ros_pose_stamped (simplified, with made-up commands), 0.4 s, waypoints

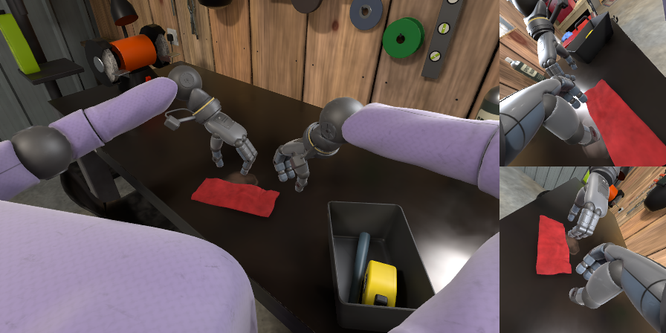R 555 -195 979, 0 -1 -100, 73 68 0, 28, tips 17 18 106, 26 62 106, 7 62 106. L 585 -54 978, 1 -2 -100, 13 99 -2, 50, tips 16 -8 106, 26 -73 107, 7 -73 107. Camera 59 -247 1382, 77 22 -59, 25 -97 -4
right_pose: {position: {x: 0.5546, y: -0.1949, z: 0.9789}, orientation: {x: 0.398, y: 0.918, z: -0.003, w: 0.002}}
right_gripper: {position: 0.0278}
right_thumb: {thumb_x: 0.0170, thumb_y: 0.0185, thumb_z: 0.1056}
right_index: {index_x: 0.0263, index_y: 0.0619, index_z: 0.1064}
right_middle: {middle_x: 0.0072, middle_y: 0.0619, middle_z: 0.1064}
left_pose: {position: {x: 0.5854, y: -0.0536, z: 0.9779}, orientation: {x: 0.065, y: 0.998, z: -0.009, w: 0.004}}
left_gripper: {position: 0.0497}
left_thumb: {thumb_x: 0.0165, thumb_y: -0.0075, thumb_z: 0.1060}
left_index: {index_x: 0.0263, index_y: -0.0729, index_z: 0.1065}
left_middle: {middle_x: 0.0072, middle_y: -0.0729, middle_z: 0.1065}

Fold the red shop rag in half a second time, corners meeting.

right_pose: {position: {x: 0.5547, y: -0.1950, z: 0.9789}, orientation: {x: 0.398, y: 0.918, z: -0.003, w: 0.002}}
right_gripper: {position: 0.0281}
right_index: {index_x: 0.0263, index_y: 0.0623, index_z: 0.1063}
right_middle: {middle_x: 0.0072, middle_y: 0.0616, middle_z: 0.1064}
left_pose: {position: {x: 0.5725, y: -0.0596, z: 0.9577}, orientation: {x: 0.065, y: 0.998, z: -0.010, w: 0.004}}
left_gripper: {position: 0.0431}
left_thumb: {thumb_x: 0.0175, thumb_y: -0.0136, thumb_z: 0.1060}
left_index: {index_x: 0.0263, index_y: -0.0679, index_z: 0.1065}
left_middle: {middle_x: 0.0072, middle_y: -0.0699, middle_z: 0.1065}
